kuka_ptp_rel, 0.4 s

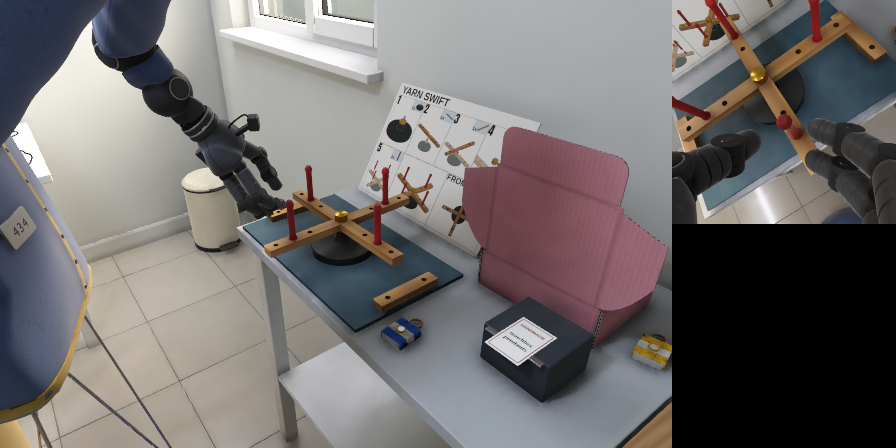R joints 136 6 -106 140 -67 -7 -28, 536 92 187, 56 10 -82, -23 -94 -27, 40, tips 0 -32 176, 15 30 178, -15 31 178. Torso joints 518. Base. Camera 462 -778 617, 19 84 -50, 97 -25 -4

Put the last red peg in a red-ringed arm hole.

PTP_REL {A1 4.01, A2 3.45, A3 3.42, A4 -1.85, A5 -0.16, A6 6.99, A7 -3.79}
GRIP(40.2)
